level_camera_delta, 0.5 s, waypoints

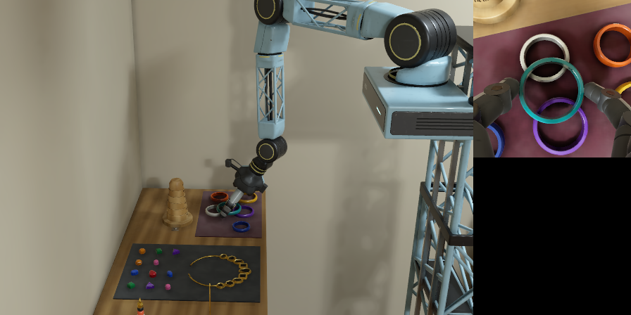R -18 1028 2005, -49 85 18, 33 -1 94, 81, tips 0 -54 176, 30 122 160, 0 51 178, -30 124 157. Camera 1059, 0 39 92, 100 0 0

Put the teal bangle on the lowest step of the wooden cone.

R498481499500503500485t500503500i500492506m500490499r500489509
